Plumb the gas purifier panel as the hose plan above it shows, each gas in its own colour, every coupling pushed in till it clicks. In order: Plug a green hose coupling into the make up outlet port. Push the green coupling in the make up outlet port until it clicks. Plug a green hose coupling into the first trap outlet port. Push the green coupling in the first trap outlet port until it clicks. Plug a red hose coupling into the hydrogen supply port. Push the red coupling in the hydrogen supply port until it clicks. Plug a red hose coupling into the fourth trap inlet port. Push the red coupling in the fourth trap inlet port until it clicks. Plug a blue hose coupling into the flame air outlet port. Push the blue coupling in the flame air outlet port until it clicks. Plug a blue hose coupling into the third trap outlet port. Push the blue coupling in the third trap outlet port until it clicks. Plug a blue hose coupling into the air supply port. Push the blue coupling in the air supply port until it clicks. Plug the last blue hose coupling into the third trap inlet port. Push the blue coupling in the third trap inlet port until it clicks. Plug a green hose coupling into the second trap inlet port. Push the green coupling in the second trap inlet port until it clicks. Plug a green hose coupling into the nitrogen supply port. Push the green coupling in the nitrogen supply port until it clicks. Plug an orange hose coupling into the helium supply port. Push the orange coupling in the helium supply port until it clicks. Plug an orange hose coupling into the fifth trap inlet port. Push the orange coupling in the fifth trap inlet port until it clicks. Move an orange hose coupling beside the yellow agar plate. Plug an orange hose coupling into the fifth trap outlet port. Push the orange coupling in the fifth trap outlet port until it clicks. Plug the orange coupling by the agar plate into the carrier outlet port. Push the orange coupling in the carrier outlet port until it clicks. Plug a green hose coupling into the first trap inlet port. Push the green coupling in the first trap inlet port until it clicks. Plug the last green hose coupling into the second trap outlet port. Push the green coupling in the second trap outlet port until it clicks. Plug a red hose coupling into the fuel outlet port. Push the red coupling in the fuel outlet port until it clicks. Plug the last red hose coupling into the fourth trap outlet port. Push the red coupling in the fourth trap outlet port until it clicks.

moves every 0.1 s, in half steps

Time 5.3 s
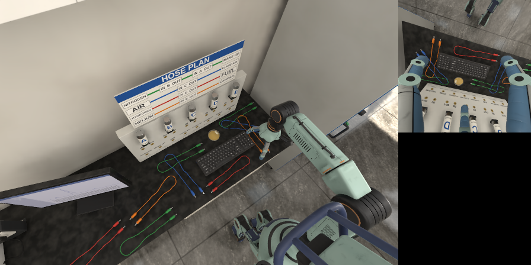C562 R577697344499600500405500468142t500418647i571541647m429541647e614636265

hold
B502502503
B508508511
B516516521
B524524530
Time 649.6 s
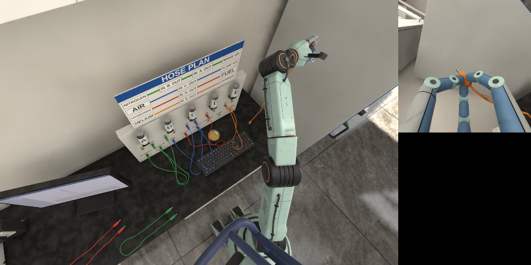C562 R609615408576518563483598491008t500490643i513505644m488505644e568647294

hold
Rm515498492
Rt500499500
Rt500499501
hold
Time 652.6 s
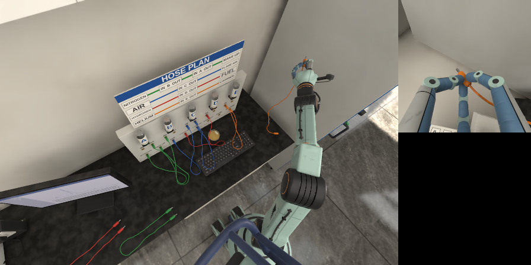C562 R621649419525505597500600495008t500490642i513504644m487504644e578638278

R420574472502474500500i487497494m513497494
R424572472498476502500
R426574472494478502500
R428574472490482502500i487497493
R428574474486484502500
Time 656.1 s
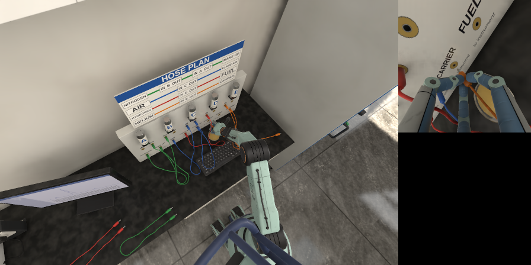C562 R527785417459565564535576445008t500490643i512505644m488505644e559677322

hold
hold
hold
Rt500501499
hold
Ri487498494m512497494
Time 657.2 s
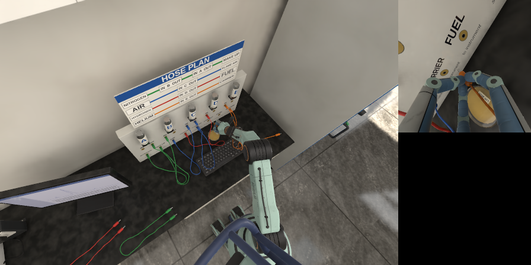C562 R536787420461566564535575444004t500493642i512502644m489502644e563679324

R548522518498504500500
R544524516498504500500t500500499
R540526516498504498500m510498495
R534528514
R528526512
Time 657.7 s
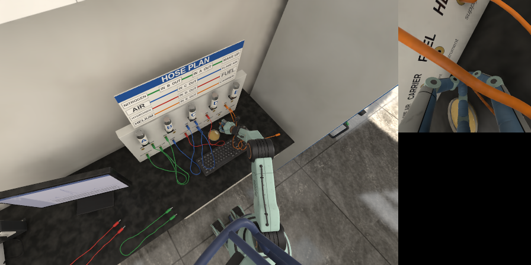C562 R546794423463567564534574442005t500492642i512502644m489502644e568685328

R520522508
R512514506
hold
hold
hold
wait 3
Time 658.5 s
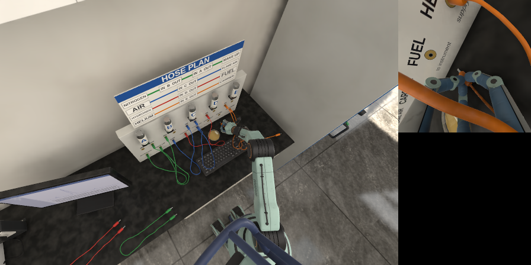C562 R549797425463567564534574442005t500492642i512502644m489502644e570688329

R500502500
hold
R500504500
R500506500i490498495
R500506500t500497501i494501497m506500497
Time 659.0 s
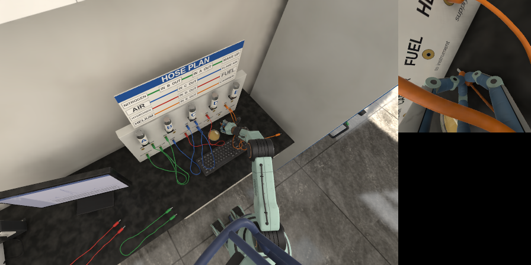C562 R549798425463567564534574442004t500492642i511502644m489502644e570689329

Rt500491504i502505501m498505501
Rt500487504i508508502m493508502
Rt500489503i508509502m492509503
Ri508509502m492508502
Ri503504501m496503501
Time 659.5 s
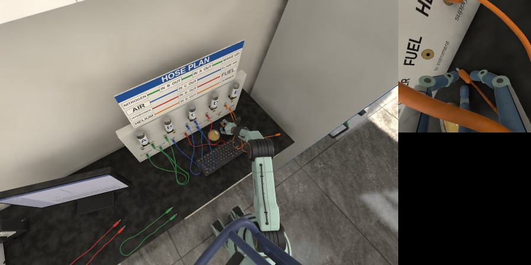C562 R549798425463567564534574442027t500479646i519511646m482511646e570689330

hold
hold
Rm499501501
R500500500i500501501
R502494496
R506486492
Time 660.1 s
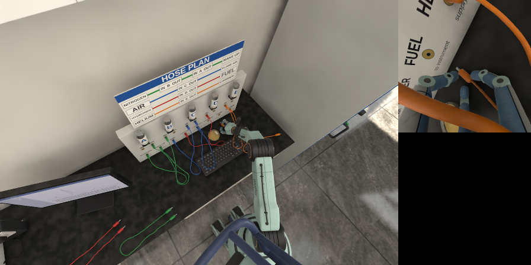C562 R549798424463567564534574442028t500478646i520511647m480511647e570688329

R506484490
R506486492m501500500
R504492496
R500498498
hold
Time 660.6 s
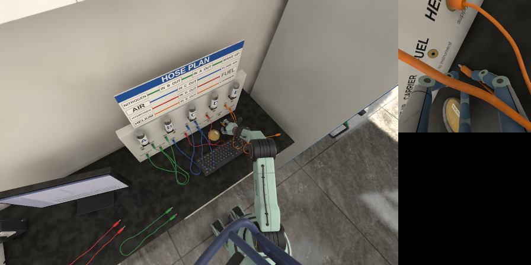C562 R550795423463567564534574442028t500478646i519512647m481511647e571685328

hold
hold
R500500510500492500500
R498500522502484502500
R498502524502480502500
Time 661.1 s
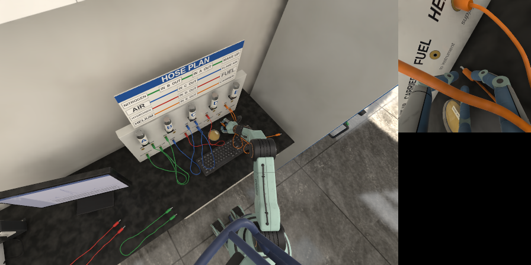C562 R550795426458567561538575445028t500478646i519512647m481511647e572688329

R498504522502480502500
R500510514500488500500
R500518504500496500500
R500516500
R500514498t500503501i497498500m503498500
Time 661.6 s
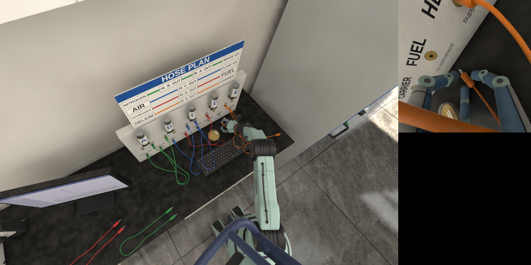C562 R549798428453566558542575449027t500478646i519511647m481511647e574694332

R500510498t500502499i495497498m504497498
R500510498t500506498i490495496m509495496
R502510500t500510496i486494494m513494494
R502508498t500509496i488495494m512495494
Rm511497495
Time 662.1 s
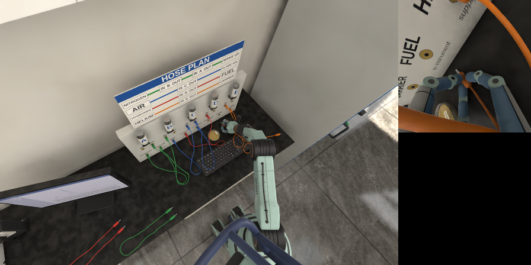C562 R550800427453566558542575449010t500488643i513503644m487504644e574695332

R500504500t500503499
R500506500i489498495m510498496
R500508500
Ri489499496
Rm510500496
R498500500
R498492500m511500496
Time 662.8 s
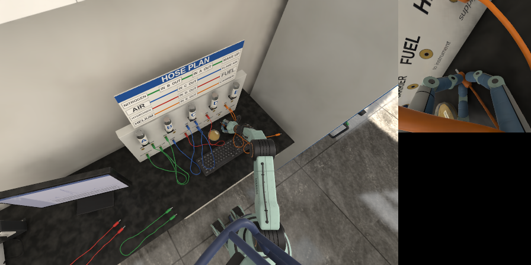C562 R550800427453566558542575449009t500488643i513503644m487504644e574695332

R496482498i489499495
R492472496t500501499m511498495
R486468492i488498494
R482470490
R488480492t500503499i489497495m512497495
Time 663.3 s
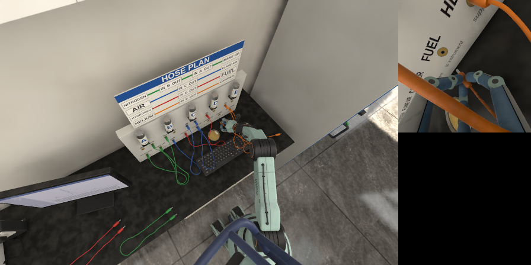C562 R546792425453566558542575449009t500489643i513504644m487504644e572689330

R496490498
hold
R500500500t500503499i488497494
Rm512496494
hold
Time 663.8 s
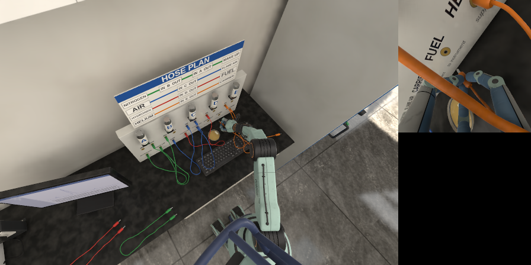C562 R546792425453566558542575449008t500490643i513504645m487504645e572687329

R498500498
R484494488500504500500
R466486474500506500500
R448478466502508500500
R438478464502510502500
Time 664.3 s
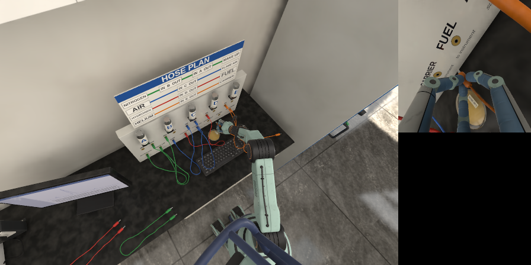C562 R538788420456565561539576447008t500490643i513504645m487504645e567682326

R436480470502512502500
R442482482500510500500
R460488494500508500500
R476494502500506500500
R490496504
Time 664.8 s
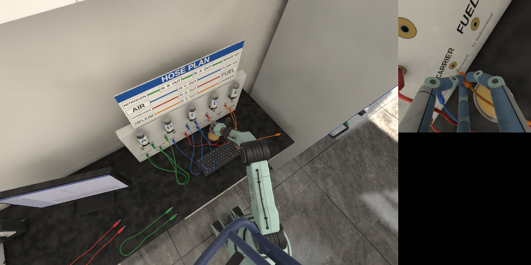C562 R527785417460565565534576445008t500490643i513504645m487504645e559677322

R496498502
R500500500502500500500
R500500500
hold
hold
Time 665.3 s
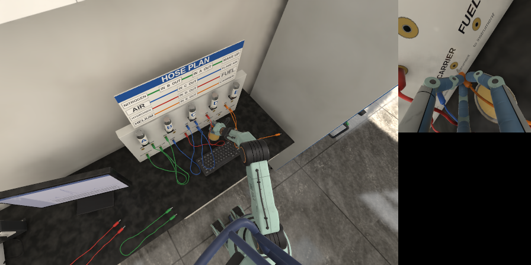C562 R526785417460564565534576445008t500490643i513504645m487504645e558677322

R496500506t500504498i486495493m514495493
R494500512500500502500i485495493
R494500512t500505498m515495493
R494502510i485495492
R494500508502500500500
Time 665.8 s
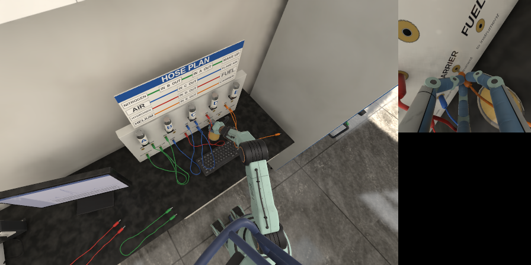C562 R525785419460564565533577445007t500491643i513503645m487504645e558679323

R496500506t500505498i484495492
R498500504m516495492
R498500504
Rm516494492
hold
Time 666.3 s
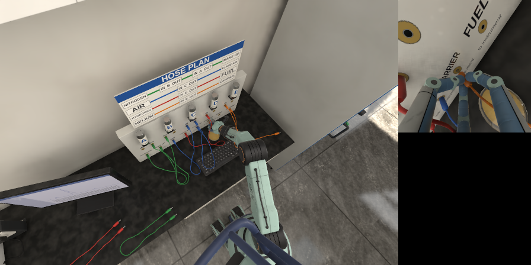C562 R524785420460564566533577446007t500492643i513503645m488504645e558679323

hold
Ri483494491
Rt500507496i481493489m519492489
R498500502t500508496i480492488m520492488
R496500506
R494502510t500506497i485493491m515494491
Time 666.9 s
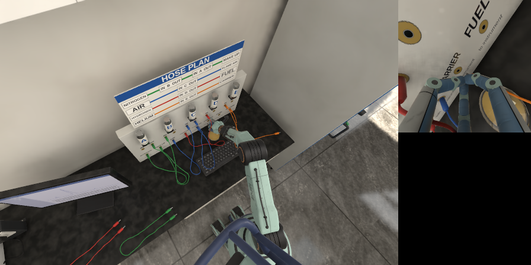C562 R524785421460563566533577446000t500494642i507502643m493502643e557680323

R494502510i485493491
R496502506t500495505i501502503m500502503
Ri500502503
Rt500497504i499501502m501501502
Rt500502502i496499501m504498501
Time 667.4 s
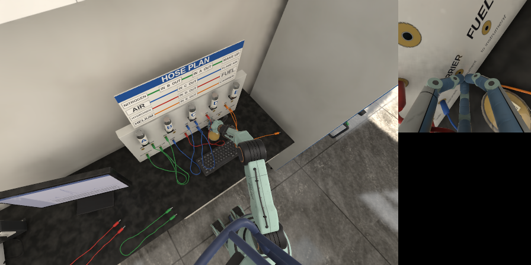C562 R523785422460564566533577446002t500490646i508504647m493504646e557681324

R504498494t500491500i509505500m491505500
R516492478t500487500i512507500m488507500
R532486462
R550482448t500494500m493504500
R564482438
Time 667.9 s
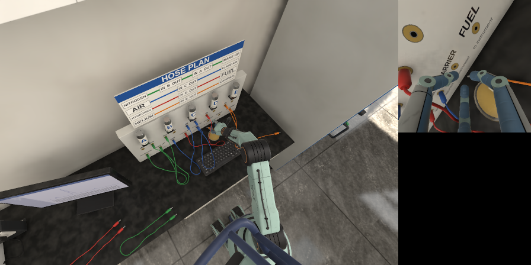C562 R530782415460563566533577446026t500478647i518510647m482510647e560674320

R572482440
R578484446
R584484454
R588486464
R592486476
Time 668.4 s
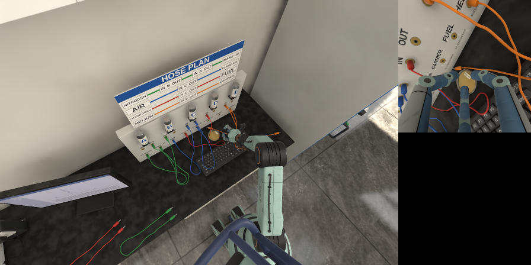C562 R552778401460563566533577446028t500478647i519511647m481511647e571664314

R594486490
R592486508
R588488526
R580490548
R566490562
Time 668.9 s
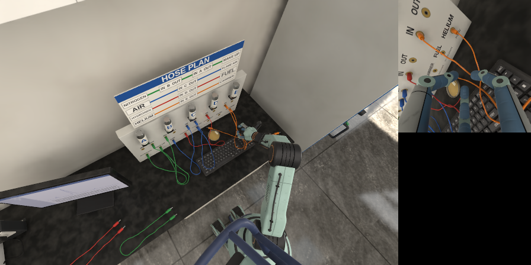C562 R576774405460563566533577446028t500478647i519511647m481511647e584665315

R548492564
R530494558
R516496542
R508496526
R502498514
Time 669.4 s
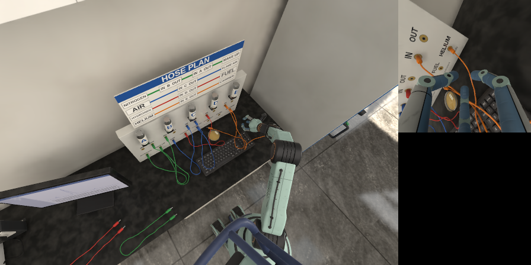C562 R584773418460564566534577446028t500478647i519511647m481511647e589672319

hold
R500500502
hold
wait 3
Rt500501500
Rt500512501i497500502m501499503
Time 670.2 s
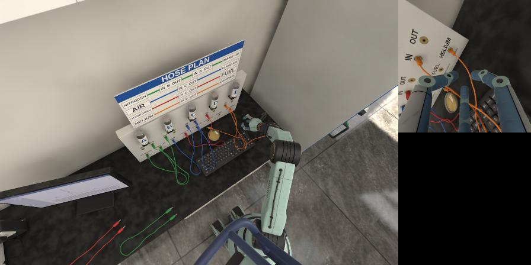C562 R584773419460564566533577446028t500478647i519511647m481511647e589672319

Rt500530497i496501505m498501507
Rt500544490i499503508m504497507
Rt500542484i495501506m503497505
Ri495499502m505496502
Ri495498500m504497500
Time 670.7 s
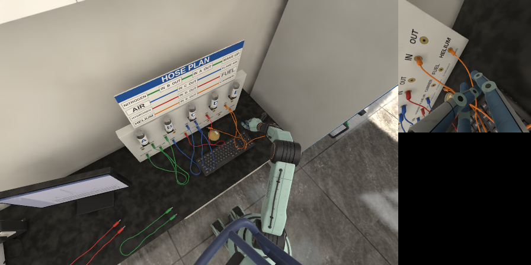C562 R584773419460564566533577446030t500530633i515513655m483509655e589672319

Rt500505496i496498500m501499500
Rt500497503i496497496m503499496
Rt500485510i496495482m505498482
Rt500473515i501497463m504499464
Rt500476510i507501459m497503462
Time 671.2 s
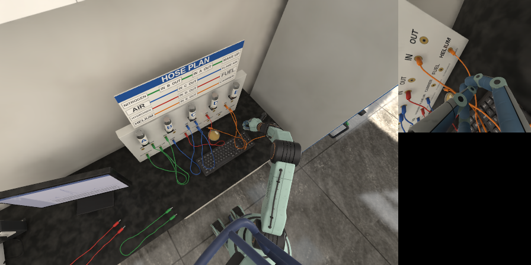C562 R584773419460564566533577446012t500521640i510504632m490504631e589672319

Rt500483506i509504471m492505471
Rt500481507
Ri503502497m497503496
Rt500496501i501501498m498501498
R498494500
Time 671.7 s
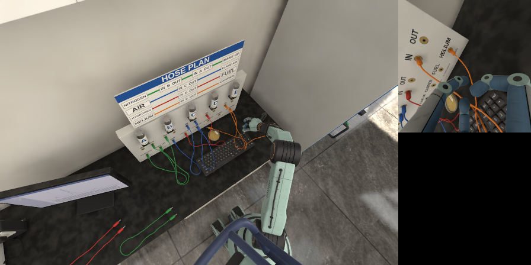C562 R584772419460564566533577446009t500501646i516509609m484509610e589672319

R490476496502498500500i500500498
R476460488
R452458474500494500500
R428466466
R416476472496504498500
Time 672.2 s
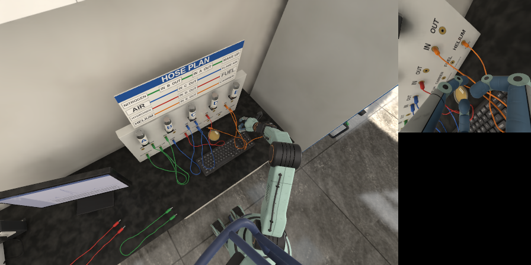C562 R572763413459563565535577447009t500500647i516509608m483509609e583664314

R416486486492516496500
R430498500492528494500
R440506512492534494500
R432512520490536494500
R422518524488536494500
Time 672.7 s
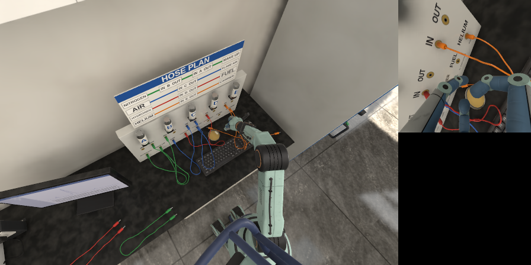C562 R552764416480571568521571433009t500500647i516509608m483509609e568660310

R414524526488538494500
R416530530488536496500
R422536528486534500500
R432542524484534502500
R444548518484534504500
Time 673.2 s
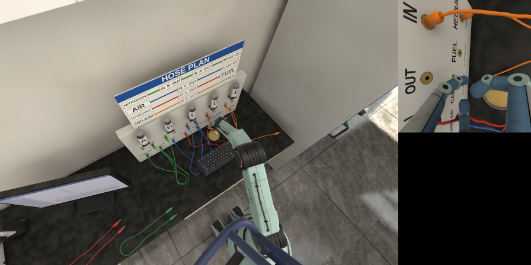C562 R532775422503580560497560420009t500500647i516509608m483509608e552672316

R456554512484530504500
R466560508484526502500
R476556506488518502500
R488544504492510502500m500501500
R498528502496504500500
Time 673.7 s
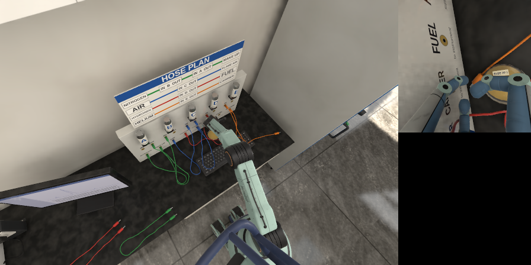C562 R525787423510586550481551416009t500500647i516509608m484509608e545687323

R502524504
R502516506
hold
R504504504496502500500
hold
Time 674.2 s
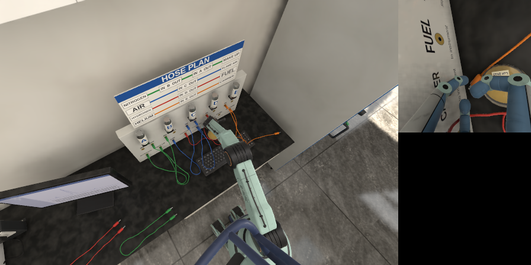C562 R525789423511586550481551416009t500500647i516509608m484510608e544689324

hold
hold
R508520508
R512534512
R512536510
R508532504m499500500
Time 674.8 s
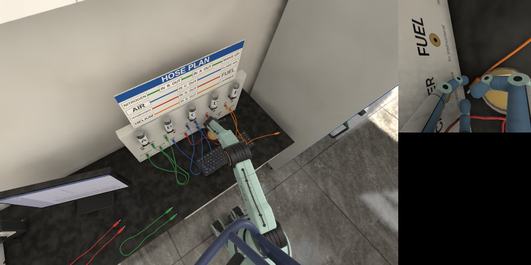C562 R526793424511586550481551416009t500500647i516509608m484510608e544692325

R506532504
R504530506
R504524504
R502518502m500500501
R502510502
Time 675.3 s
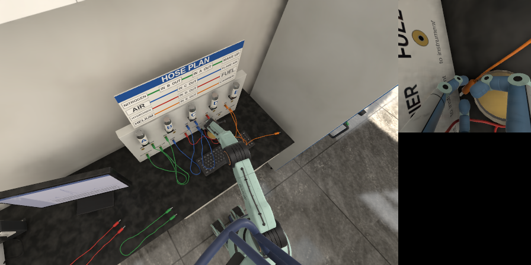C562 R527799425510586549480550416009t500500647i516509608m483509608e544696326

hold
R498504498
R492504490
R484502484
R478502480
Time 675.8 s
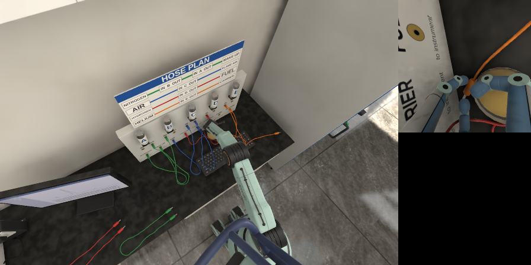C562 R525799423510587549480550416009t500500647i516509608m483509608e543695326

R476502476
R478500476m500501500
R478500474
R476500476
R480502480
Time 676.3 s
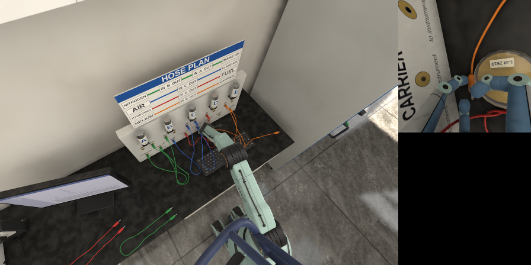C562 R519799416510587548480550415009t500500647i516509608m484509608e540692323

R486498484
R492482492m499502501
R498464496
R504450486
R510444472m497501501
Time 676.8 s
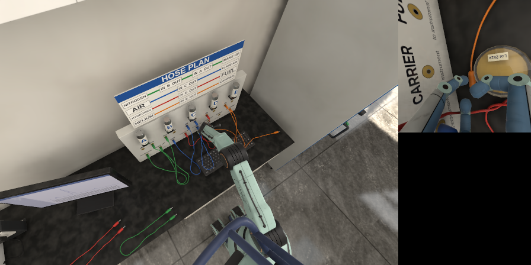C562 R518796414511587548480549415008t500500647i516509608m485510608e539687321

R514442466
R518446462m497500501
R530452450
R540454436m499499501
R546454428
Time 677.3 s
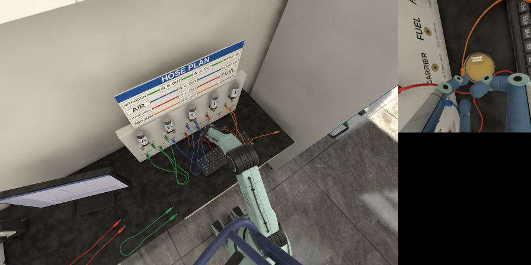C562 R525780401511586549481550416010t500500647i516509608m482510609e544669311

R544456432m501499500
R528474458
R510494486m501500499
hold
hold
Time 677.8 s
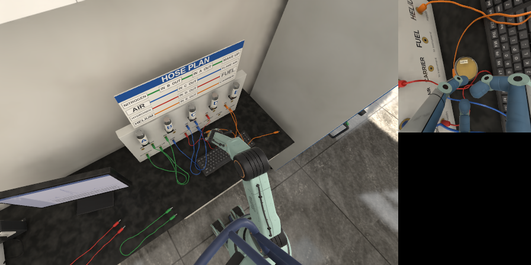C562 R531775391511587549481550416009t500500647i516509608m483510609e548660304

hold
hold
R500500500
Rt500499500i500500501m500500501
Rt500486505i504502513m497502513
Rt500458508i520511532m481511532
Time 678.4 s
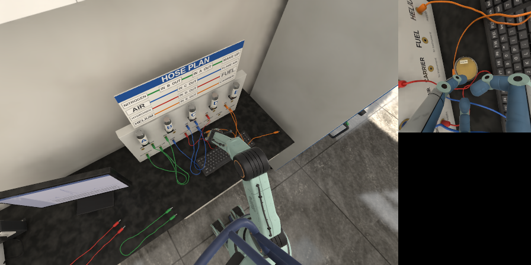C562 R531775391511587549480550415017t500492650i518510615m482511616e548660304

Rt500439505i542524538m458524537
Rt500436496i550529525m451528524
Rt500455492
Rt500477493m482510499
Ri505503498
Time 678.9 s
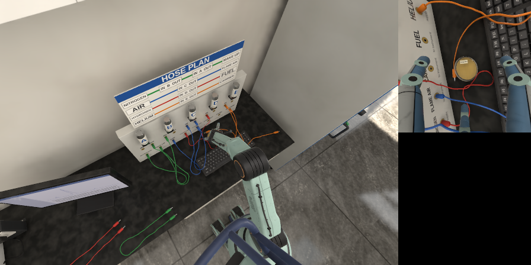C562 R531775391511587549480550415142t500419648i570540647m430540647e548660304

hold
R502498496t500506499i495497499m506497499
R514492480t500513500i490494500m510494500
R530484462t500512500i490494500m510495500
R550476446t500509500i490494500m510495500
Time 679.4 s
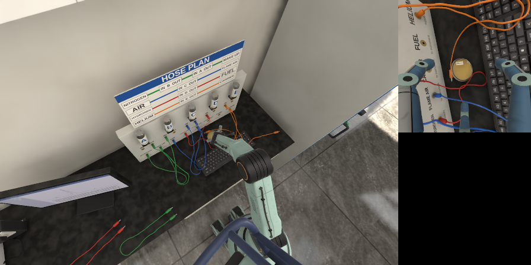C562 R535772386511587549480550416123t500431647i560535647m439535647e550656301

R564472440t500505500i490495500m509495500
R578472446t500504500i490495500m509494500
R586474460t500505500i490494500m509494500
R592476476t500507500i490494500m509494500
R590478488t500508500i490494500m510495500
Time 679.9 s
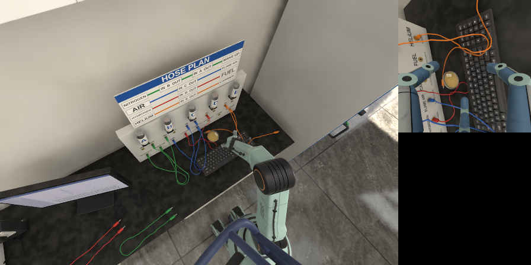C562 R556765375511587549481550416098t500438647i547527647m452528647e561645289

R578482498t500508500i490494500m510495500
R558486502t500508500i490494500m510494500
R538492504t500508500i490494500m510494500
R522496504t500508500i489494500m511494500
R510498502t500510500i489494500m511494500
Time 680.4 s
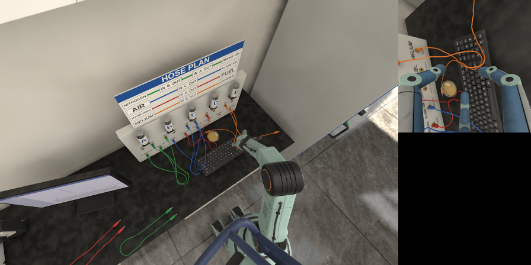C562 R570762375511587549481550415064t500452647i531518647m468519647e566643287

R504498500t500512500i489494500m511494500
Rt500513500i490494500m511493500
Rt500513499i495497499m505497499
Rt500514499i496497499m505497499
Rt500505499i498499499
